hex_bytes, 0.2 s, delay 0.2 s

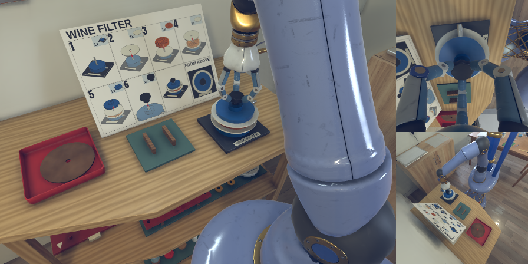R 105 404 557, 0 100 0, -7 0 -100, 34, tips 0 -25 145, 22 12 145, -22 12 145. Base. Camera 526, 0 70 71, 100 0 0

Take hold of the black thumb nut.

800800800800800800B798007E580482480E8057F380D802800800800
